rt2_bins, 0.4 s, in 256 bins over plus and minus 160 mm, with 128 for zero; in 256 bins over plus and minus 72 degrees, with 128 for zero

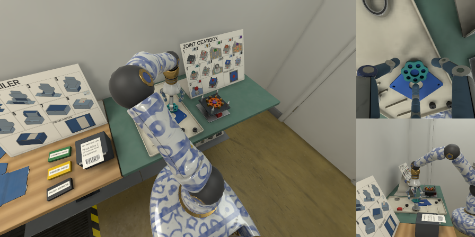R 505 -98 39, 0 0 -100, -86 -51 0, 76, tips 0 -46 146, 40 23 146, -39 23 146. Base. Camera 6 118 613, 54 -27 -80, -45 -89 0

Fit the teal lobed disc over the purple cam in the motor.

0 128 128 128 128 128 128 127 128 135 128 120 123 128 118 133 128 128 128 128
